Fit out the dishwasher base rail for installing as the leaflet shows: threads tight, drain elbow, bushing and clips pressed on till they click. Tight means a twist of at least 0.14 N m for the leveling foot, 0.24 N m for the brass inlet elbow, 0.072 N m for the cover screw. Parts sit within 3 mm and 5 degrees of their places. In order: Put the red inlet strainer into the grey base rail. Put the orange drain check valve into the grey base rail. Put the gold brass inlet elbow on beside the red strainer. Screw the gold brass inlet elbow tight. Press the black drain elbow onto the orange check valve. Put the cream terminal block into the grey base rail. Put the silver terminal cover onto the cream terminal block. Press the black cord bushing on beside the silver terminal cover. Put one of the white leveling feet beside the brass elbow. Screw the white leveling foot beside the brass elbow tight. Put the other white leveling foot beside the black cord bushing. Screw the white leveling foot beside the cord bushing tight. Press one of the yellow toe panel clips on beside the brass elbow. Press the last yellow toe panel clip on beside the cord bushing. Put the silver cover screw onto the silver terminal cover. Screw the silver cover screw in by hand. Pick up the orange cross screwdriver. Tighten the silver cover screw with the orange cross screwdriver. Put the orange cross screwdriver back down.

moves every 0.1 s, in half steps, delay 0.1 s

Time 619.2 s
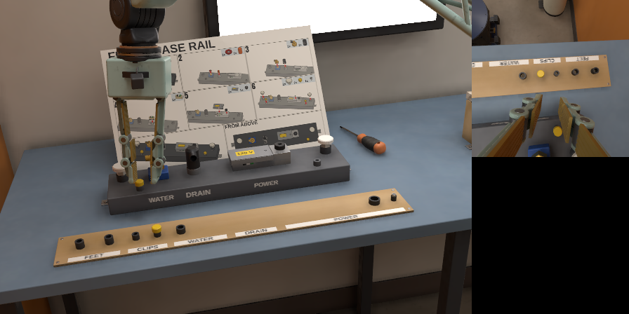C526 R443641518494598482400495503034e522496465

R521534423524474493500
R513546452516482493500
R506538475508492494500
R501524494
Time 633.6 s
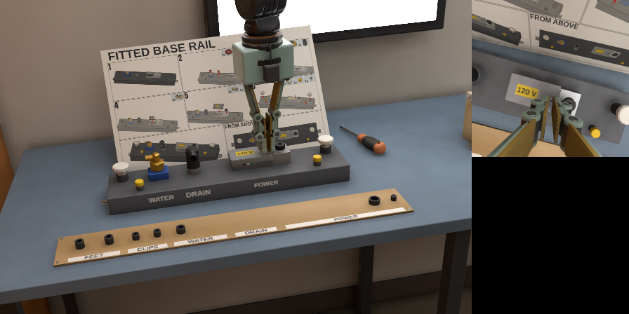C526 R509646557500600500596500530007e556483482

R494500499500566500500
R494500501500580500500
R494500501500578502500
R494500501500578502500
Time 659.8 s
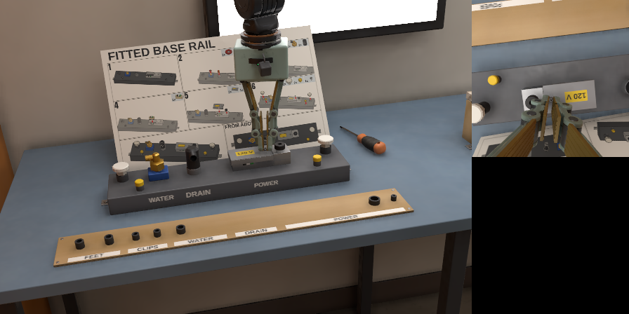C526 R509647562500600500401500510010e556486485

hold
hold
hold
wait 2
R496500499500466500500
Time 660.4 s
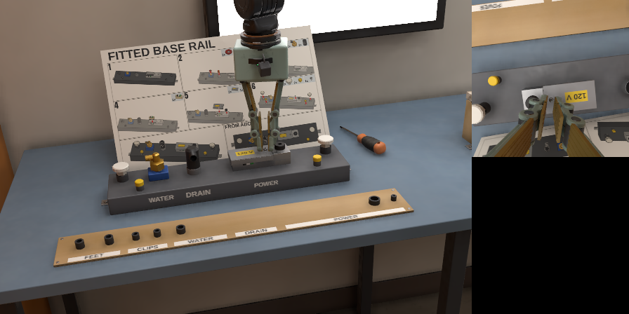C526 R509647562500600500400500510013e556486485

R494500499500432500500
R494500499500418500500
R494498499500418500500
R495498497500420500500
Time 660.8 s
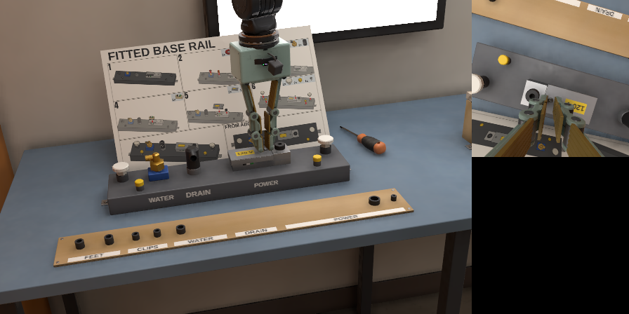C526 R508647562500600500407500463013e555486485

R495500497500422500500
R497500495500424500500
R497500495500424500500
R497500495500422500500
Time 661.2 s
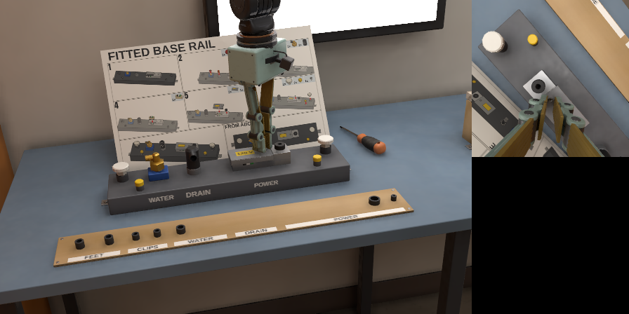C526 R507646561500600500442500418013e555486484

R497500495500422500500
R499500494500422500500
R499500494500422500500
R499500494500422500500
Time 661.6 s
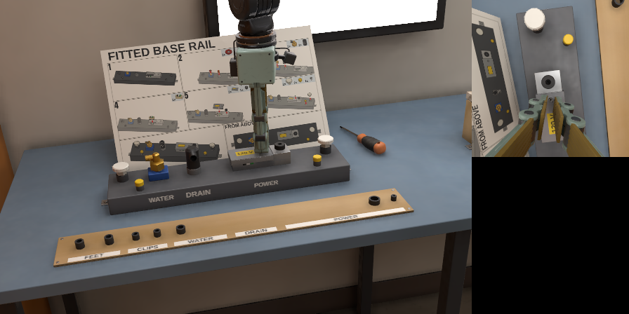C526 R507646560500600500497500400013e554485484

R501502494500424500500
R501500494500424500500
R503500495500424500500
R503500495500422500500
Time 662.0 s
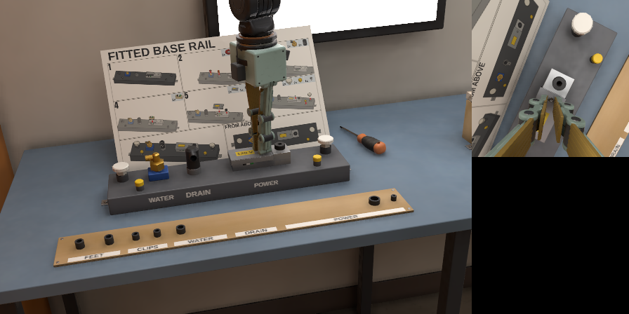C526 R507647558500600500552500415013e554485483

R505500495500422500500
R505500497500422500500
R505500497500422500500
R506500499500422500500
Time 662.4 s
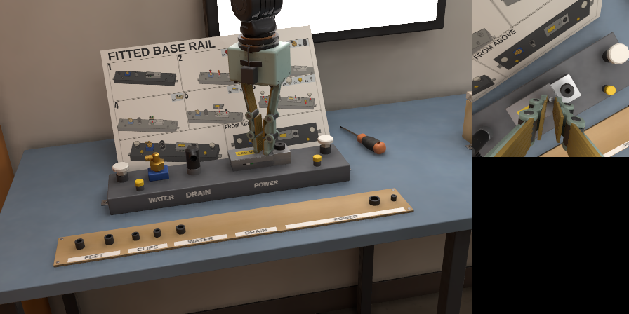C526 R508647557500600500591500458013e555484482

R506500499500420500500
R506500499500418500500
R506500499500424500487
R504502501500452500500
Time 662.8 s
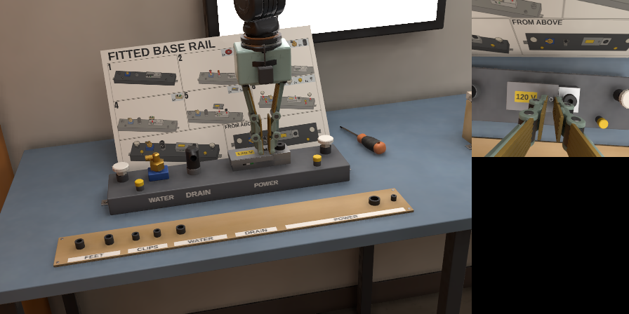C526 R509647557500600500599500516013e556483482

hold
hold
hold
hold
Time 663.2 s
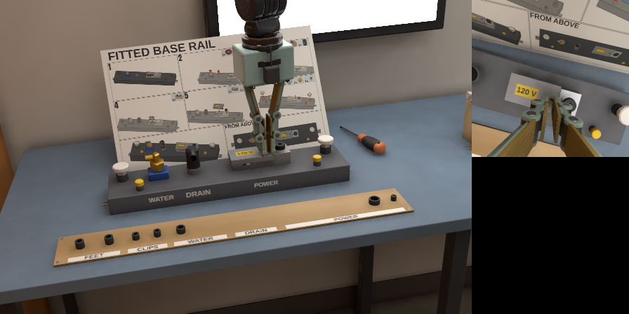C526 R509647557500600500595500530007e556483482

R500500500500506500500
R498500502500532500500
R494500501500562500500
R494500501500578500500
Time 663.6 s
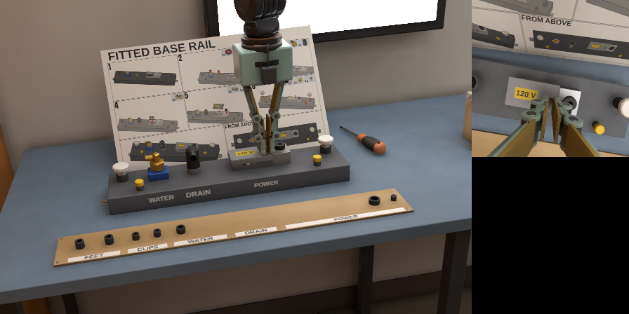C526 R509647557500600500599500514007e556483482

R494500501500580502500
R493500503500578502500
R495500503502578502500
R495500503502580500500
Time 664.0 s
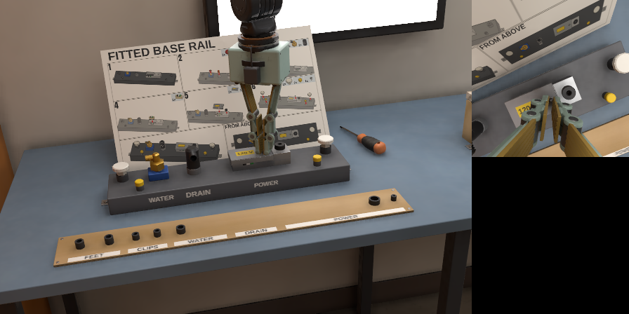C526 R508647557500600500590500456007e555484483

R497500503502578500500
R497498505500578500500
R499498506500580502500
R499498506500580502500
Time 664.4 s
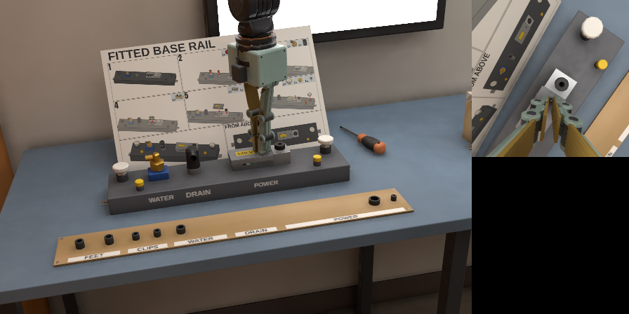C526 R507647558501600500551500414007e554485483

R501498506502578500500
R501500504502578498500
R503498505502578498500
R503498505500580500500
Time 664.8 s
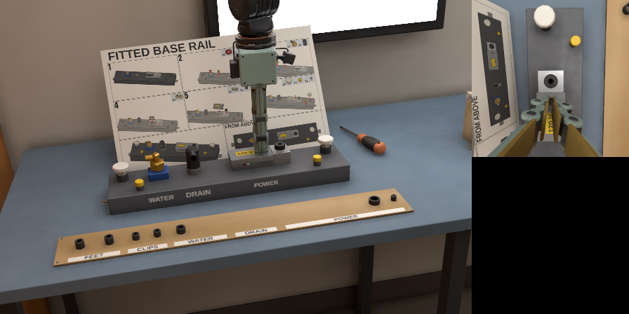C526 R506647560500600500494500400007e554485483

R503498505500580500500
R505498503500578500500
R505498503500578498500
R506498501500578498500
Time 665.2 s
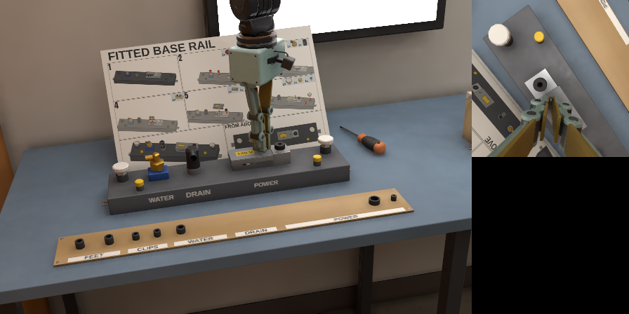C526 R507647561500600500439500420007e555486484

R506498501500580498500
R508498502500580500500
R508498500498578500500
R506498499498578500500
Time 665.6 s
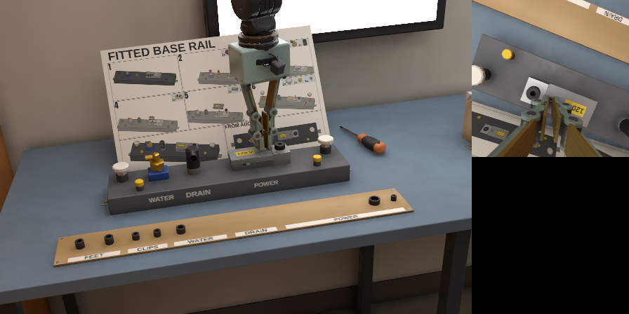C526 R508647562500600500405500468007e555486485

R507498497500574500510
R505498497500546500506
hold
R500498498498502498500
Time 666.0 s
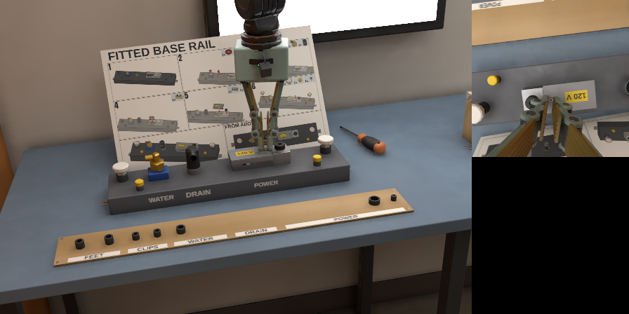C526 R509647562499600500401499510014e556486485

R500500500498494498500
R496502501500466500500
R494500499500434500500
R494498499500420500500
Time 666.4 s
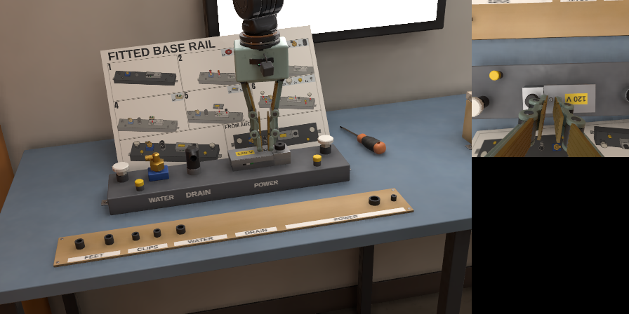C526 R509647562500600500400500494013e556486485

R494498499500418500500
R497500497500420500500
R495500495500422500500
R495500495500422500500
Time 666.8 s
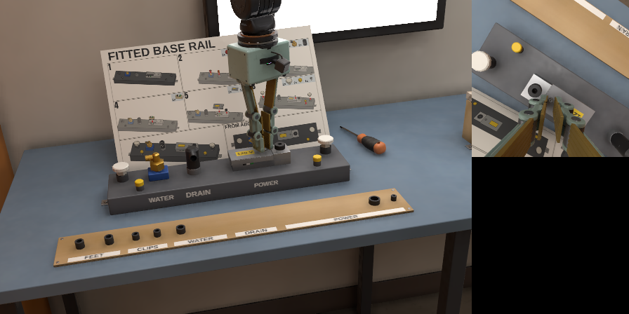C526 R507647561500600500422500438013e555486484

R497500495500422500500
R497500495500422500500
R497500495500422500500
R497500495500424500500
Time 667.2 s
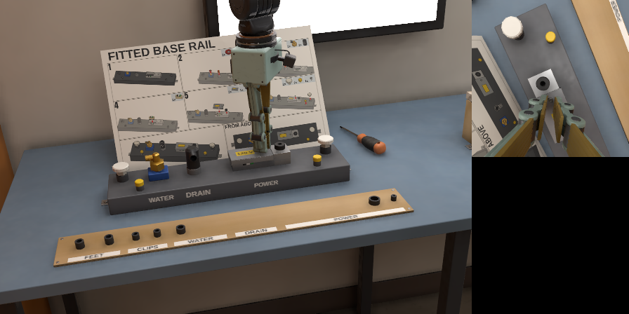C526 R507646560500600500469500405013e554486484

R499500494500424500500
R501500494500424500500
R501500494500422500500
R501502494500422500500
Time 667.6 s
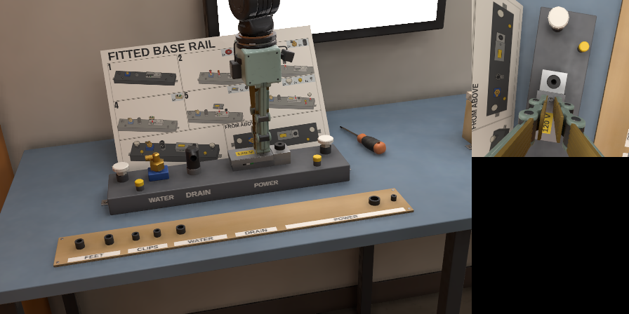C526 R507646559500600500525500403013e554485483

R503500495500422500500
R505500495500422500500
R505500497500422500500
R505500497500424500500
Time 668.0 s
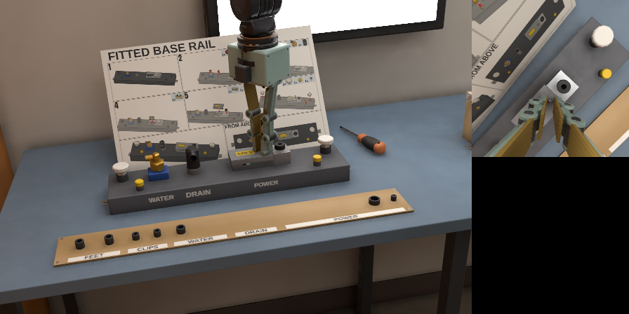C526 R507647558500600500575500434013e555484483

R505498497500424500500
R505500497500420500500
R506500499500420500500
R506502499500420500500
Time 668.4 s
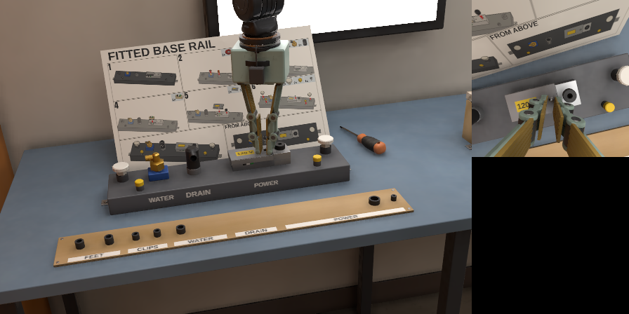C526 R508647557500600500599500486013e555483482

R506500499500424500486
R504500501500452500500
hold
R500500500500498500500
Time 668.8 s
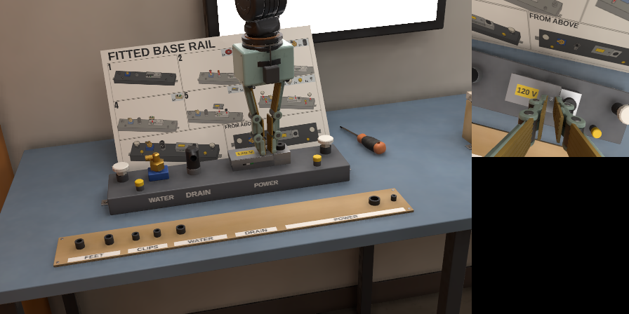C526 R509647557499600500596501529010e556483482

hold
hold
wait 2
R498500500500534500500
R494500499500566500500
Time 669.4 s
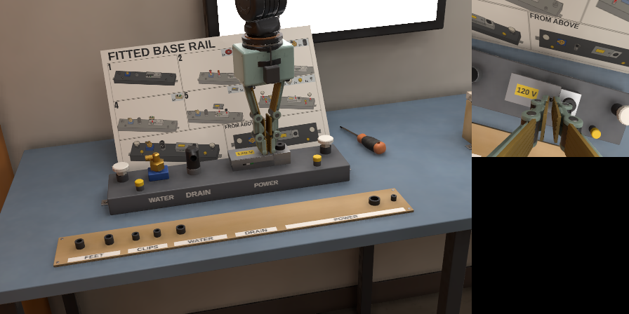C526 R509647557499600500596500530007e556483482

R494500501500578500500
R494500501500578502500
R493500503500578502500
R495500503500578502500
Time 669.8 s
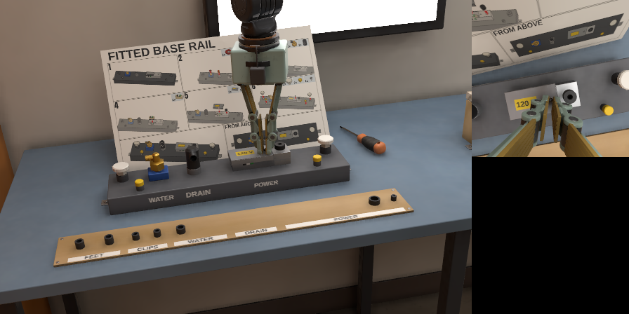C526 R508647557500600501597500477007e555484482

R495500503500578502500
R495500503502578502500
R497500503502580500500
R497500505500580500500
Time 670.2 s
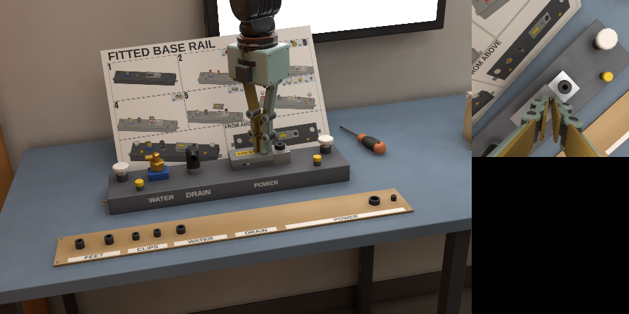C526 R507647558500600500568500427007e555484483

R499500506500578500500
R499500506500578500500
R501500504502578500500
R501500504502580500500
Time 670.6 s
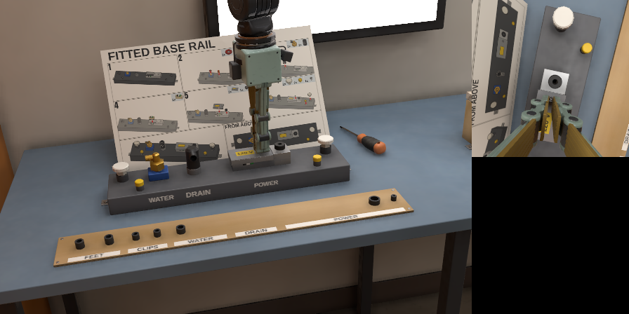C526 R506647559501600500516500401007e554486484

R503500505502580500500
R503500505500578500500
R505500503500578500500
R505500503500578498500
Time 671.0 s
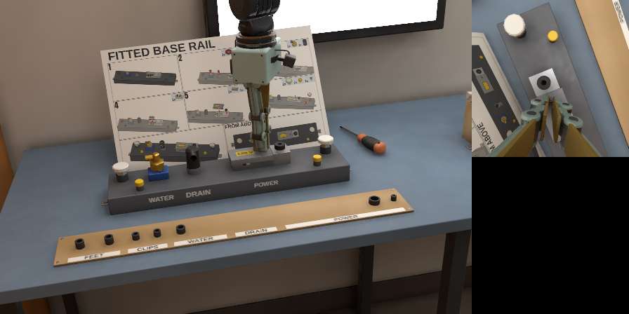C526 R507647561500600500458500409007e554486484

R505500503500580498500
R506500501500580500500
R506500501500578500500
R506500499500578500500
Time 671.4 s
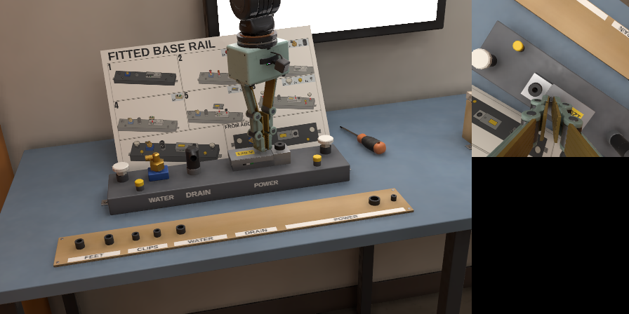C526 R507647562500600500415500448007e555486485

R506500499498578498500
R506500499500574500510
R504500499498546500506
R502500498498516500500
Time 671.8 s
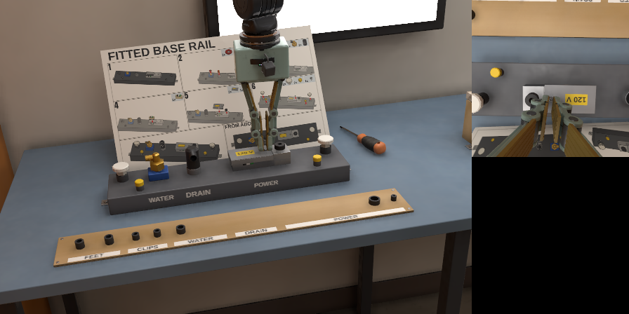C526 R509647562500600500400500502007e556486485

hold
hold
hold
R498500500500494500500
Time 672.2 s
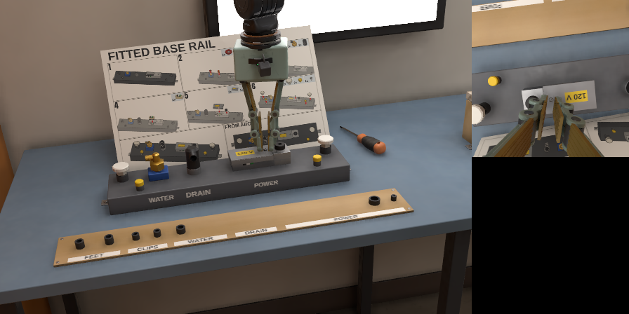C526 R509647562500600500400500510013e556486485

R496500499500466500500
R494500499500436500500
R494498499500420500500
R494498499500418500500
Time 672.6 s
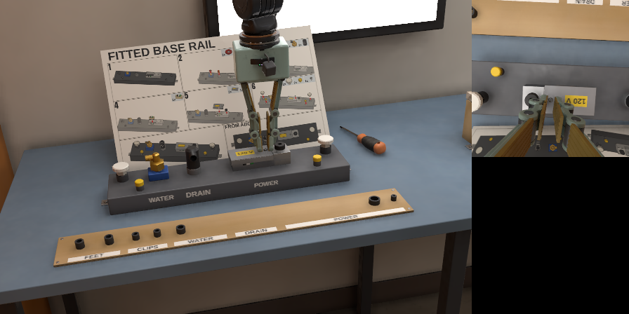C526 R508647562500600499401500486013e555486485

R497500497500420500500
R497500497500422500500
R497500495502422500500
R495500495500424500500
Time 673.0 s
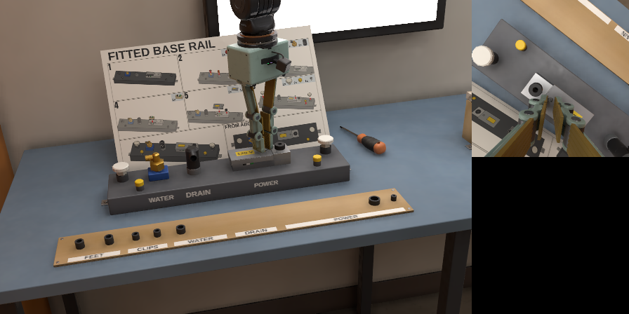C526 R507647561500600500427500432013e555486484

R497500495500422500500
R497500495500422500500
R499498494500424500500
R499500494500424500500
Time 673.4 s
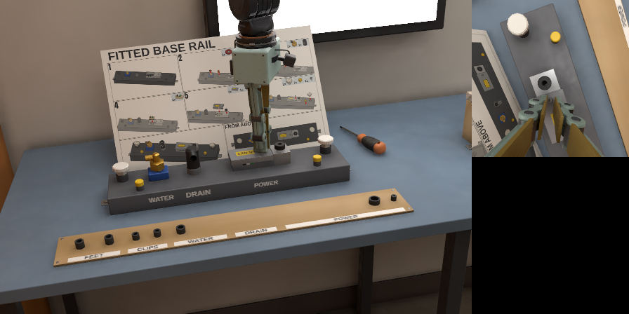C526 R507647560500600500476500403013e554486484

R499502494500422500500
R501500494500422500500
R501500494500422500500
R503502495500424500500
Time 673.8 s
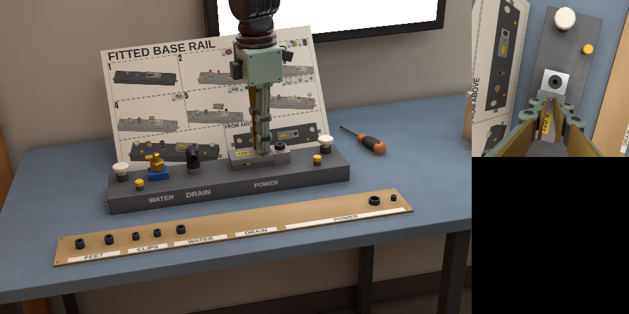C526 R507646559500600500533500406013e554485483

R503500495500424500500
R505498497500422500500
R505500497500422500500
R505500497500422500500
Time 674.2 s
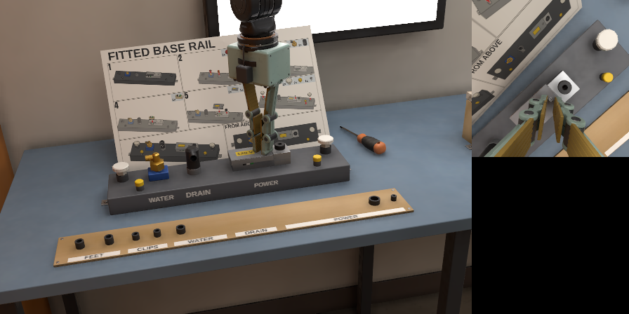C526 R507646558500600501579500439013e555484482

R505500497500422500500
R506500499500420500500
R506500499500420500500
R506500501500424500487
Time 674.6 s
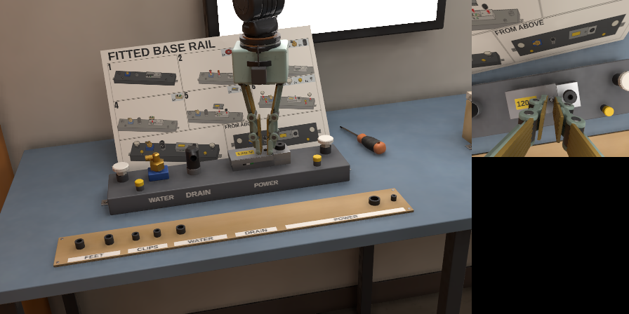C526 R508647557500600501600501493013e555483482

R504500501500452500500
hold
hold
R500500500
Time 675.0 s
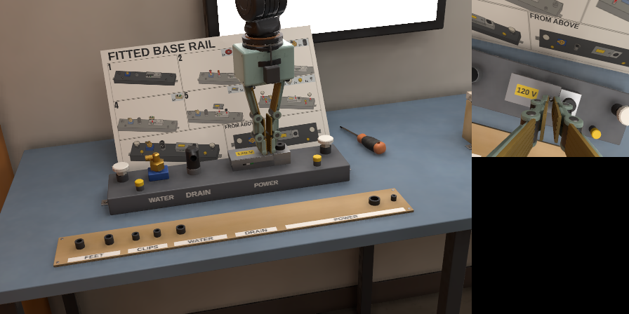C526 R509647557499600500595501530008e556483483

hold
R500500500500504500500
R498500500500532500500
R494500499500562500500
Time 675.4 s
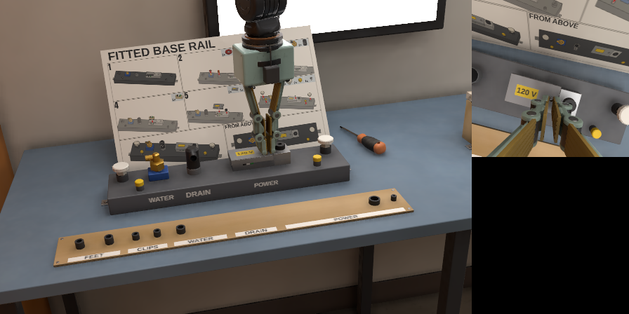C526 R509647557499600500596500528007e556483482

R494500499500576500500
R494500501500578502500
R494500501500580502500
R495500503500580502500
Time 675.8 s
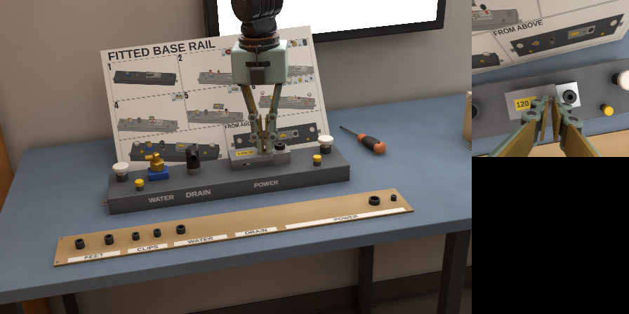C526 R508647557500600501597500477007e555484482

R495500503500578500500
R495500503500578500500
R497500503502578500500
R497500503502578502500
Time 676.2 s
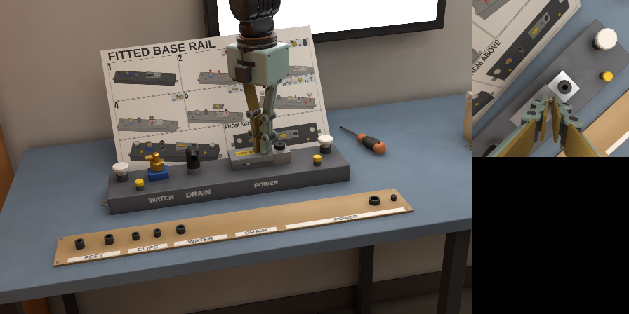C526 R507647558501600500568499427007e554485483

R499500506502578502500
R499500506500580500500
R501500504500580498500
R501500504500578500500
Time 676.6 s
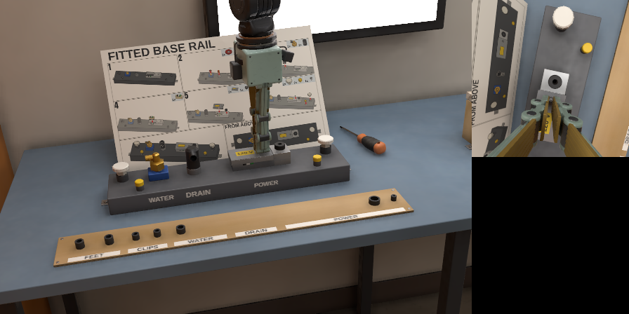C526 R506647559500600500516500401007e554485483

R503500505502578502500
R503500505500580500500
R503500505500580498500
R505500503500578498500
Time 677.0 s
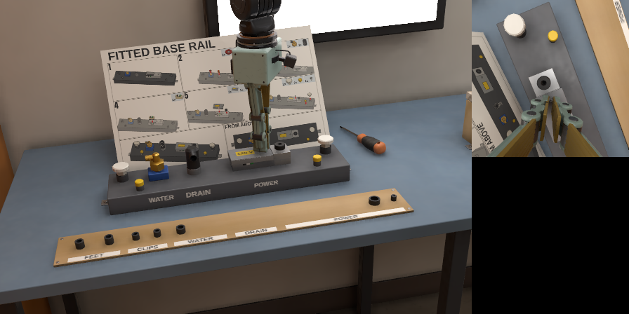C526 R507647561499600500458500409007e555486484

R505500503502578500500
R506500501500580500500
R506500501498580500500
R506500501500578498500
